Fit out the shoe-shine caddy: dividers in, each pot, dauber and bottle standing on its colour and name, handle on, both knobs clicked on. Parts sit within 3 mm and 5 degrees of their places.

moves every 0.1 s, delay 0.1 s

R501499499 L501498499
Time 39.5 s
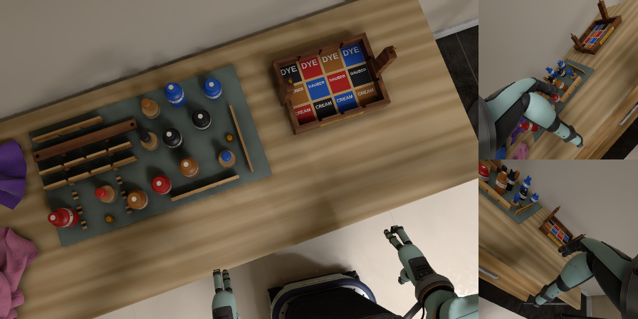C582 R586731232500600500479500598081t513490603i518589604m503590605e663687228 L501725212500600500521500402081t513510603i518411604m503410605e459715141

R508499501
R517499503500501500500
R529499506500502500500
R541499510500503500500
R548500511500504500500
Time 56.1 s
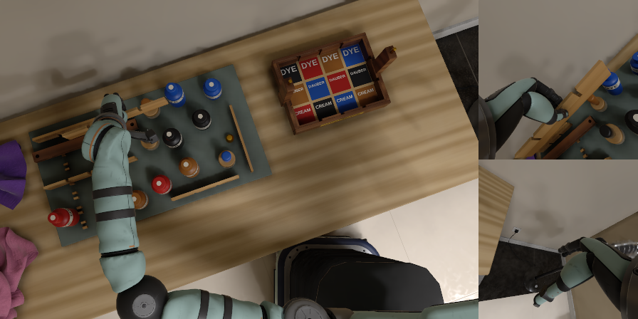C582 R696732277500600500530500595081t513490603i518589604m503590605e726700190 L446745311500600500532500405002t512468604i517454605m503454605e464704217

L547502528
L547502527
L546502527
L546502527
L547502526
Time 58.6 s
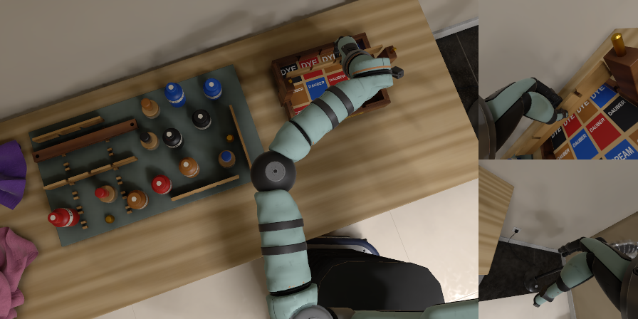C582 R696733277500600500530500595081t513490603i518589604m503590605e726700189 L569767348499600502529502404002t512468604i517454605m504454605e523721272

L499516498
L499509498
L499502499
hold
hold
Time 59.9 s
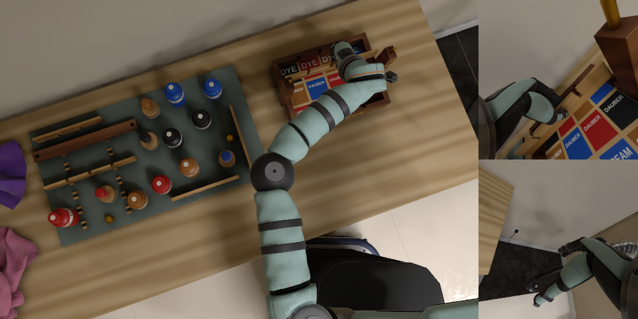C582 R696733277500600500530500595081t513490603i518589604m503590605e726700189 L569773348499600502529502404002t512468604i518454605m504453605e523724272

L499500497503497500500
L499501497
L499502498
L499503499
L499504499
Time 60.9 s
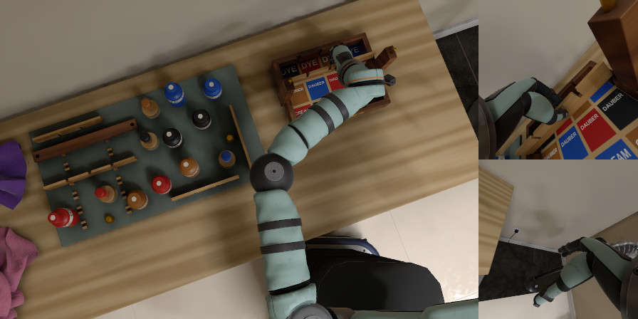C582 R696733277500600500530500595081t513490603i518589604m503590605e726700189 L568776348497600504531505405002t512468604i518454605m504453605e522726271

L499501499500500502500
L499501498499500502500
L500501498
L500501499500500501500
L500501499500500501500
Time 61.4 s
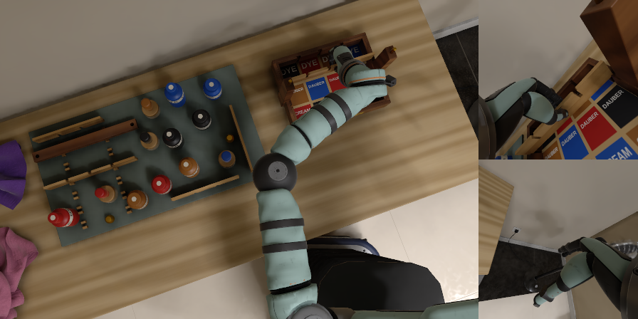C582 R696733277500600500531500595081t513490603i518589604m503590605e726700189 L569778348494600503531505405002t512468604i518454605m504453605e524727272

hold
L499499499
hold
hold
L500501499
L500504499
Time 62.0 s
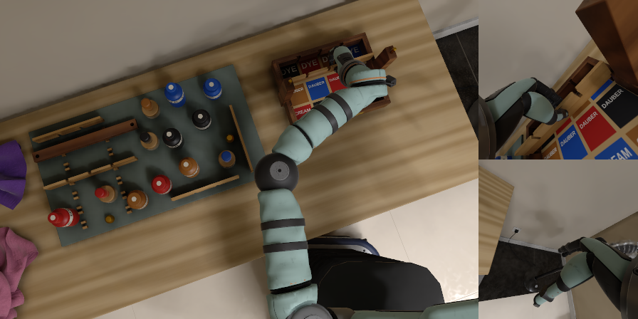C582 R696733277500600500530500595081t513490603i518589604m503590605e726700189 L569778348493600503531505405002t512468604i518454605m504453605e525727272

L499508499
L499511499
L499511498
L499509498t501493498i500504499e504503500
L499504499t501498499i500502499m500501499
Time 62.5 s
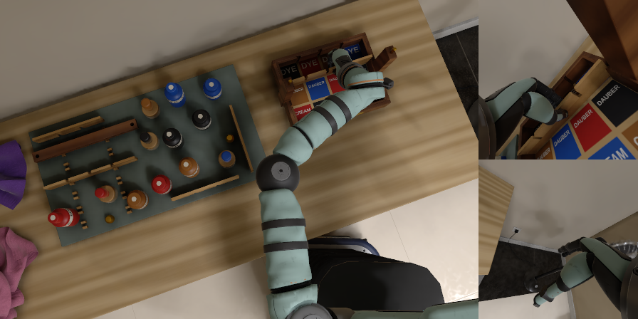C582 R696733277500600500530500595081t513490603i518589604m503590605e726700189 L569784348493600503531505405002t512468604i518454605m504453605e526730272

Lt500501500i500499500m500499500
Lt500501500m500498500
Lt500501500i500498500m500498500
L499499499t500502500i500497500m500497500
Lt500504500i500496500m500497500
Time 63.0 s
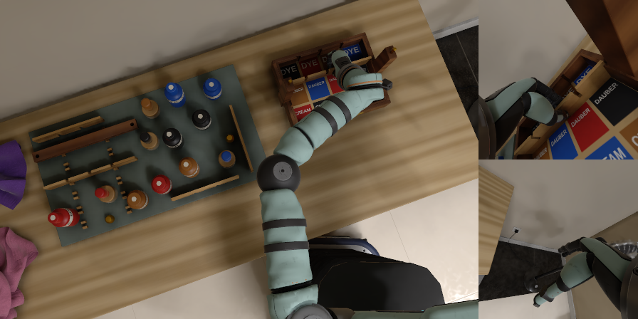C582 R696733277500600500531500595081t513490603i518589604m503590605e726700189 L569785348493600503531505405006t512470604i518452605m504451605e526730272

Lt500503500m500497500
hold
Lt501501500i500499500
hold
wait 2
L499488499
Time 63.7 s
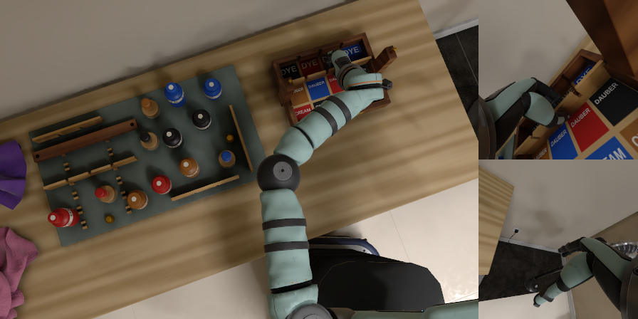C582 R696733277500600500530500595081t513490603i518589604m503590605e726700189 L569785348493600503531505405013t513473604i518448605m504448605e526730272

L499476499
L499467498
L500462498
L499463498
L499466499
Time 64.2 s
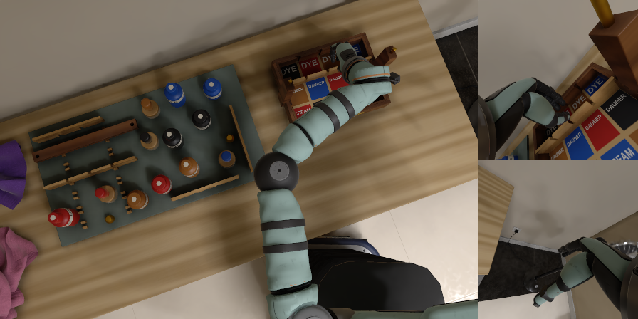C582 R696733277500600500530500595081t513490603i518589604m503590605e726700189 L569769348493600503531505405013t513473604i518448605m504448605e524722272

L499473499
L498478499500500501500
L496473498
L492465496499500501500t500501500i500499500m500499500e498480499
L483459491499500502500
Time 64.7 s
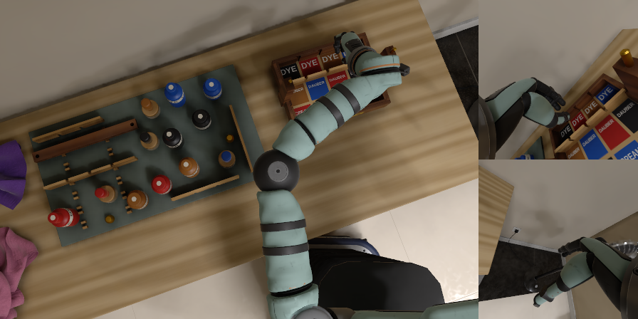C582 R696733277500600500530500595081t513490603i518589604m503590605e726700189 L567753348492600503531505405013t513474604i518448605m504448605e523713272

L473460486499500503500
L465470483498500503500
L462481483498499503500
L468490486499499503500
L475497489499500502500
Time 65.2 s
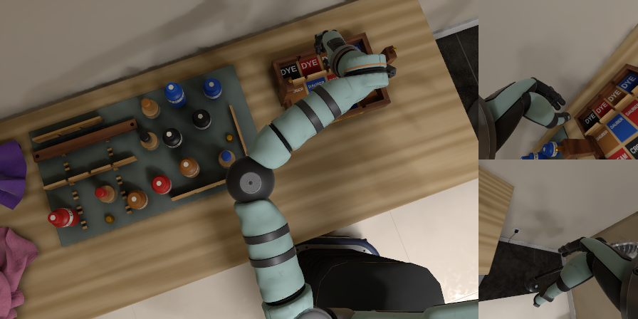C582 R696732277500600500530500595081t513490603i518589604m503590605e726700189 L551740340487599501531505405015t513474604i518447605m504447605e508706266

L476499489498500502500
L473499488498500502500
L464499484498500503500
L455501479498499504500
L451502478498499504500
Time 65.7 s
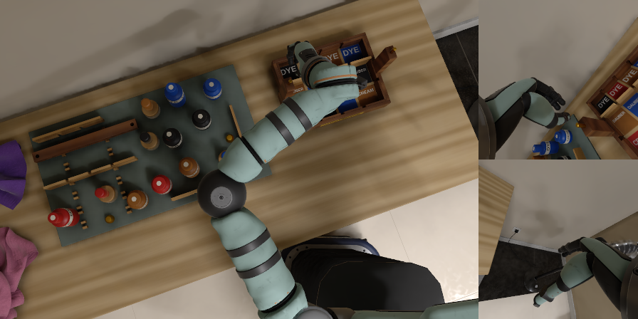C582 R696733277500600500530500595081t513490603i518589604m503590605e726700189 L533740332482598498531504405015t513474604i518447605m504447605e494705258

L450503478498500505500
L450504478498499505500
L451505478497499505500
L451507478497500505500
L452508478497500505500
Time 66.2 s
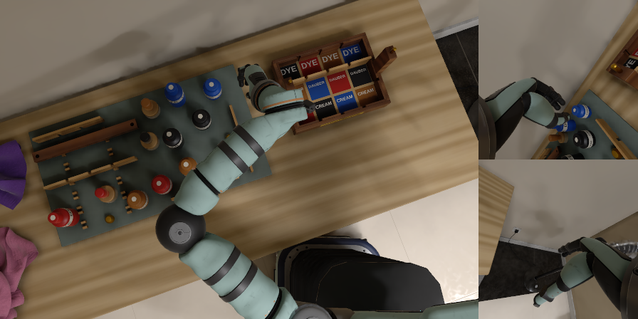C582 R696733277500600500530500595081t513490603i518589604m503590605e726700189 L505744320473596494531503405015t513474604i518447605m504447605e477705242

L452508478497499505500
L452509478498499505500
L452511479498499505500
L452512479497499505500
L452512479497500506500
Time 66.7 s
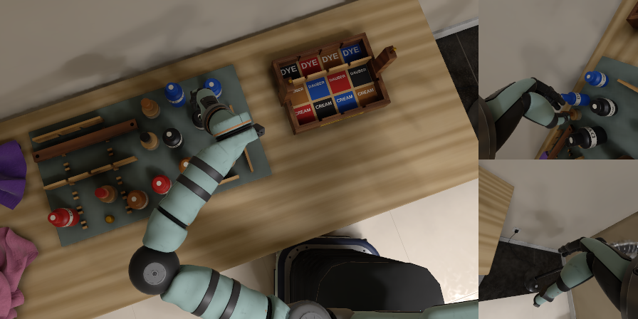C582 R696732277500600500530500595081t513490603i518589604m503590605e726700189 L478750309464593489532502405015t513474604i518447605m504447605e467704224

L453512478498500505500
L453512478498499505500
L453512479498499505500
L453512479498500504500
L453511478498500504500
